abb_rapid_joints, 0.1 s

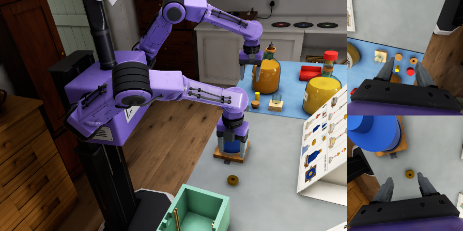R joints 132 14 39 94 117 69 -51, 514 -92 119, 0 0 -100, 98 -19 0, 65. L joints 146 -7 -20 89 39 -73 82, 542 334 193, 0 0 -100, -100 10 0, 57. Torso joints 694. Base. Camera 594 -819 768, -30 78 -55, 95 29 -11
T_ROB_R: MoveAbsJ [131.6,13.9,39.5,93.7,116.9,69.2,-50.9], vmax, fine, tool0;
T_ROB_R: g_MoveTo 64.5;
T_ROB_L: MoveAbsJ [146.0,-6.7,-20.4,88.5,39.3,-73.2,81.8], vmax, fine, tool0;
T_ROB_L: g_MoveTo 56.6;
Set_torso [693.6];
Set_base [0.0,0.0,0.0];

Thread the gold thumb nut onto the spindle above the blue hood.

T_ROB_R: MoveAbsJ [126.5,16.8,37.1,94.1,113.3,64.1,-57.8], vmax, fine, tool0;
